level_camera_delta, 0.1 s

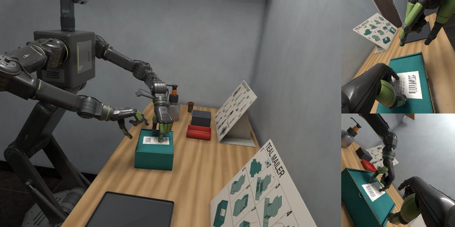R -94 435 1038, 59 80 11, 71 -57 41, 47, tips 15 4 124, 15 89 126, 6 44 74, -10 40 66, -22 39 60. L -18 504 1135, -12 99 -8, -45 2 89, 29, tips 15 -16 124, 15 -76 125, 6 -43 74, -10 -40 66, -21 -39 60. Base. Camera 1394, 3 32 95, 100 -8 0

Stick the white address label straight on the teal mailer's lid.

R500500500500500500499t500500500i500500500m500500499r500500500l500500500 L499504501501500501501t500500500i500498501m500500500r500500500l501500500 B500500500
